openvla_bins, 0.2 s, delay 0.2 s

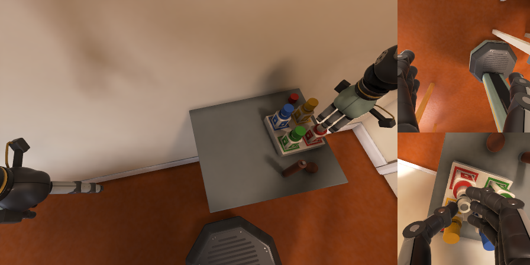R 411 -38 587, 4 42 91, -81 54 -22, 14, tips 0 -16 145, 23 12 145, 0 16 147, -23 11 145. L -307 144 427, 6 41 91, 97 -22 4, 126, tips 0 76 145, 23 -74 147, 0 -74 147, -23 -74 147. Base. Camera 707, -6 -41 -91

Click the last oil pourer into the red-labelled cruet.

128 129 131 127 127 128 0 128 128 128 128 128 128 128 128 128 128 128 128 128 128 128 128 128 128 255 128 128 128 128 128 128 128 128 128 128 128 128 128 128 128
